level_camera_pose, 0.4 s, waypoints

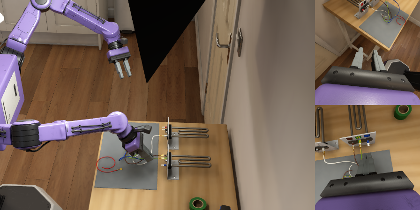R 4 1320 1341, 58 81 0, -1 0 -100, 2. L -111 1260 1805, 34 67 -66, -89 0 -45, 28. Camera 2205, 2 62 78, 100 -3 0
R501830585558581500499500400002 L472815701534567434411500455028

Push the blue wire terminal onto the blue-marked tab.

R507836583559581498497500400000
